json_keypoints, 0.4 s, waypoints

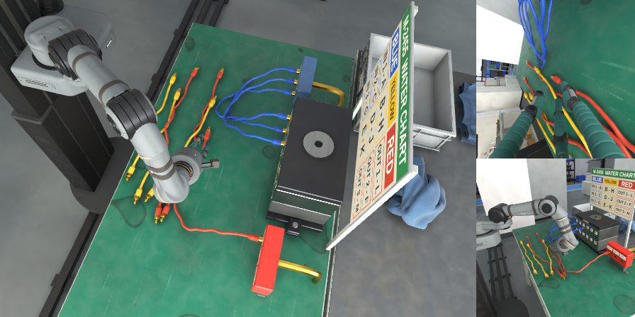R 508 -75 63, 0 82 -57, 87 -28 -41, 33. Base. Camera 717 -647 1081, -6 48 -88, 97 23 6
{"arm": {"points": [508.0, -173.5, 131.3, 484.8, -67.6, 73.6, 530.7, -82.5, 51.9]}, "base": [0.0, 0.0, 0.000]}

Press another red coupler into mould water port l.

{"arm": {"points": [509.5, -154.2, 126.6, 485.5, -48.8, 68.1, 531.4, -63.7, 46.4]}}
